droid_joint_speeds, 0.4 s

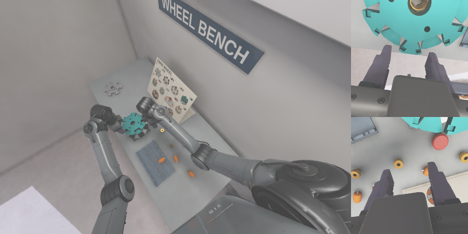R joints 23 -11 -15 81 -14 -107 -55, 529 -48 998, 0 0 -100, 100 -5 0, 56. L joints 35 -9 6 67 -46 -105 -40, 594 144 1002, 1 0 -100, -100 -8 0, 56. Torso joints 583. Base. Camera 213 -30 1694, 36 -21 -91, -50 -87 0

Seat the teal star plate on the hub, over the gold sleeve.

[0.66, -0.14, 0.03, -1.03, -0.05, 0.38, -0.20, 0.40, -0.01, 0.00, -0.01, 0.00, 0.03, 0.00, 0.05, 0.41, 0.000, 0.000, 0.000, 0.000]
